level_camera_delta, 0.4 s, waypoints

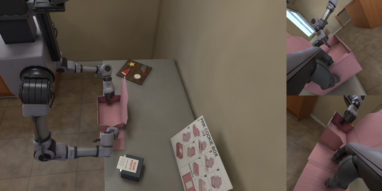R -108 1234 661, 8 100 1, 4 -1 100, 52, tips 15 13 125, 23 80 125, 5 80 125, -11 40 66, -27 38 60. L -165 1206 971, 8 98 -18, -16 20 97, 6, tips 16 -32 124, 21 -53 122, 5 -53 122, -12 -45 58, -28 -40 51. Base. Camera 1252, 6 76 65, 100 -8 0

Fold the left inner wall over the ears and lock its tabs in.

R496510498502500500499t499501500i500503500m500501500r500500500l500500501 L496518502498498505502t500501500i500499500m500499500r500501500l500500500 B500500500
